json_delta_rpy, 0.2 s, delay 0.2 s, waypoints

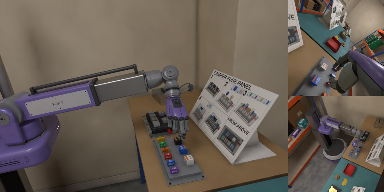R 682 -244 128, -9 0 -100, -8 -100 1, 31, tips 16 25 121, 23 71 123, 6 71 122, -9 31 77, -18 32 70. Base. Camera 440 -820 530, 18 92 -36, 97 -23 -9

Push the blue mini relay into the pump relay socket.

{"arm": {"position": {"x": 11.8, "y": 18.4, "z": -25.0}, "rotation": {"roll": 0.7, "pitch": 2.7, "yaw": 0.0}, "grip": 0.41, "thumb": {"thumb_x": -0.4, "thumb_y": -4.4, "thumb_z": 1.0}, "index": {"index_x": 0.1, "index_y": 3.6, "index_z": 0.3}, "middle": {"middle_x": 0.5, "middle_y": 2.9, "middle_z": 0.7}, "ring": {"ring_x": -0.2, "ring_y": 0.0, "ring_z": -0.4}, "little": {"little_x": 0.3, "little_y": 0.4, "little_z": 0.8}}, "base": {"forward": -0.6, "left": 0.1, "turn_left": 0.0}}
